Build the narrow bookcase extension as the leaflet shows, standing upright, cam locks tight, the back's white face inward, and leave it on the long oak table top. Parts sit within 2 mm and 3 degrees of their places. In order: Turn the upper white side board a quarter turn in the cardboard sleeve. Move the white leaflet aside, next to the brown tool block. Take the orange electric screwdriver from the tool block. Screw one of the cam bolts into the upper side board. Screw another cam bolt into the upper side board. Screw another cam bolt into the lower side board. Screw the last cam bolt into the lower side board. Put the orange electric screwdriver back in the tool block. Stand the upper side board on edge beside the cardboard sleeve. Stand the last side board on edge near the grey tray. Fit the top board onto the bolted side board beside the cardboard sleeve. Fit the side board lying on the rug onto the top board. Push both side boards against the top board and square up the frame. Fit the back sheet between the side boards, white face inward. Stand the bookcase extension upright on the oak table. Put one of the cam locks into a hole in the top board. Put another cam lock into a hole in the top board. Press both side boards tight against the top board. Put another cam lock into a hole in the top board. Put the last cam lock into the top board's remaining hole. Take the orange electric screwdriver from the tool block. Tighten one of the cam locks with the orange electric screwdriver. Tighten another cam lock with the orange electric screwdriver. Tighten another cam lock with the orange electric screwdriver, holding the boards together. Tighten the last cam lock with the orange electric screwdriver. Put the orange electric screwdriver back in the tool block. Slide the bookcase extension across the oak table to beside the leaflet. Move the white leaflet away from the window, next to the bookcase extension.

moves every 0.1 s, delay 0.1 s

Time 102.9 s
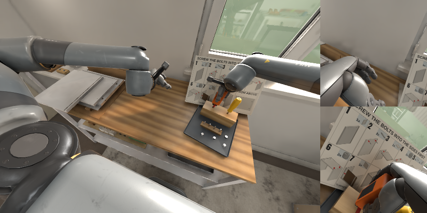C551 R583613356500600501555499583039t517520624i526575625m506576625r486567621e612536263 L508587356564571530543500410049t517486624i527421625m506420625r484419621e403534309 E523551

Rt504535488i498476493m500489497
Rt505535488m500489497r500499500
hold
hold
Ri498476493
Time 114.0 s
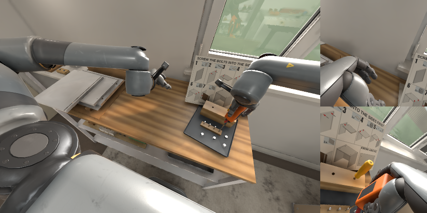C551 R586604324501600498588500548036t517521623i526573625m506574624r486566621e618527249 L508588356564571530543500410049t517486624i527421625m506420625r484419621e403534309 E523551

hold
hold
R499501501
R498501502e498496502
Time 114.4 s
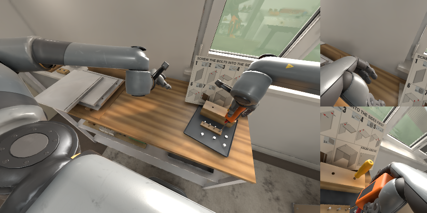C551 R586604324501600498588500548036t517521624i526573625m506574624r486566621e618527249 L508588356564571530543500410049t517486624i527421625m506420625r484419621e403534309 E523551

R498501503e497496503
R498501503
hold
hold
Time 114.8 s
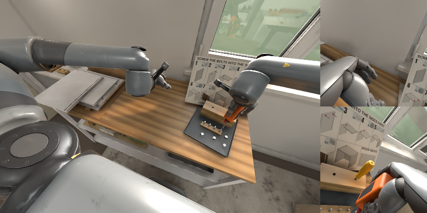C551 R585604325501600498588500548036t518521624i526573625m506573624r486566621e617526251 L508588356564571530543500410049t517486624i527421625m506420625r484419621e403534309 E523551

hold
R499500500
R499500501
R499500502
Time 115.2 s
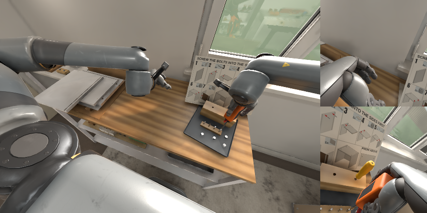C551 R585604325501600498588500548036t518521624i526573625m506573624r486566621e617526251 L508588356564571530543500410049t517486624i527421625m506420625r484419621e403534309 E523551

hold
hold
hold
R500497500
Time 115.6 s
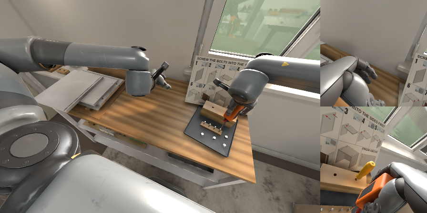C551 R585604325501600498588500548036t518521624i526573625m506573624r486566621e617526251 L508588356564571530543500410049t517486624i527421625m506420625r484419621e403534309 E523551

R500495500
R499493500
R499493499
R500491499
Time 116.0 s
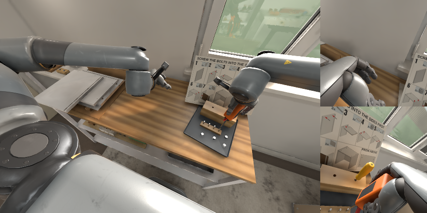C551 R585602326501600498588500548036t518521624i526573625m506573624r486566621e617526251 L508588356564571530543500410049t517486624i527421625m506420625r484419621e403534309 E523551

R500491500
R500494500
hold
hold
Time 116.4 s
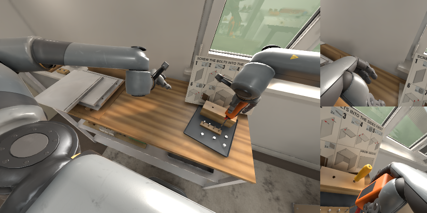C551 R585599326501600498588500548036t518521624i526573625m506573624r486566621e617524250 L508588356564571530543500410049t517486624i527421625m506420625r484419621e403534309 E523551

hold
Rt504534488
hold
hold
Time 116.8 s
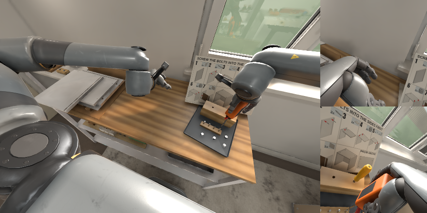C551 R585599325501600498588500548036t518521624i526573625m506573624r486566621e617524250 L508588356564571530543500410049t517486624i527421625m506420625r484419621e403534309 E523551

hold
hold
hold
hold
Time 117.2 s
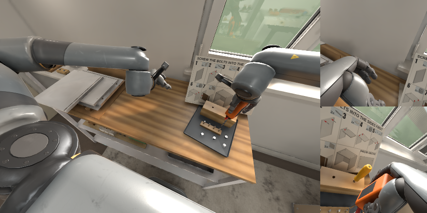C551 R585599325501600498588500548036t517521623i526573625m506574624r486566621e617524250 L508588356564571530543500410049t517486624i527421625m506420625r484419621e403534309 E523551

R500502499
R500505498
R500506498
R500505499
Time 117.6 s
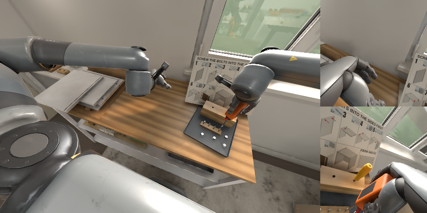C551 R585600325501600498588500548036t517521623i526573625m506574624r486566621e617525250 L508588356564571530543500410049t517486624i527421625m506420625r484419621e403534309 E523551

R500505500
R500505500
hold
hold
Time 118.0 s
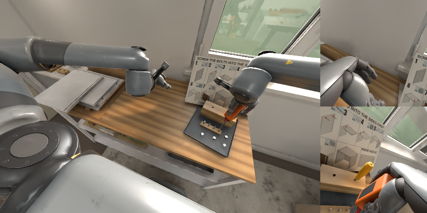C551 R585602325501600498588500548036t517521623i526573625m506574624r486566621e617526250 L508588356564571530543500410049t517486624i527421625m506420625r484419621e403534309 E523551

hold
R500501499
R500502499
R500503499
R500502500
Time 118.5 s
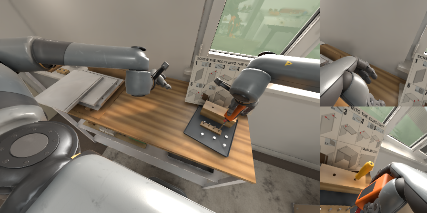C551 R585603325501600498588500548036t517521623i526573625m506574624r486566621e617526250 L508588356564571530543500410049t517486624i527421625m506420625r484419621e403534309 E523551

R500502500
R500502500
hold
hold
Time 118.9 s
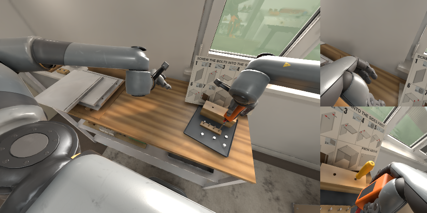C551 R585604325501600498588500548036t517521623i526573625m506574624r486566621e617526250 L508588356564571530543500410049t517486624i527421625m506420625r484419621e403534309 E523551

R500501499
hold
R501501498
hold
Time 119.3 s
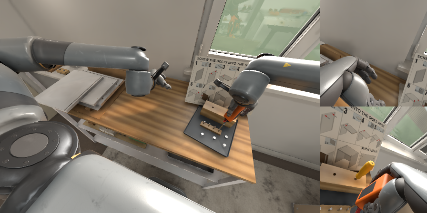C551 R585604325501600498588500548036t517521623i526573625m506574624r486566621e617526250 L508588356564571530543500410049t517486624i527421625m506420625r484419621e403534309 E523551

hold
hold
R500500500
R500499500
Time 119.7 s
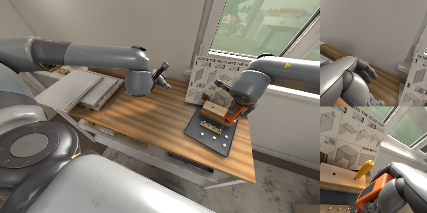C551 R585604324501600498588500548036t517521623i526573625m506574624r486566621e618526250 L508588356564571530543500410049t517486624i527421625m506420625r484419621e403534309 E523551

R500498500
hold
R499497500
hold
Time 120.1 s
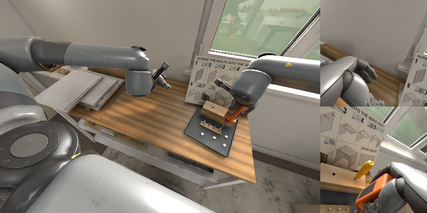C551 R585603324501600498588500548036t517521623i526573625m506574624r486566621e618526250 L508588356564571530543500410049t517486624i527421625m506420625r484419621e403534309 E523551

hold
hold
hold
hold
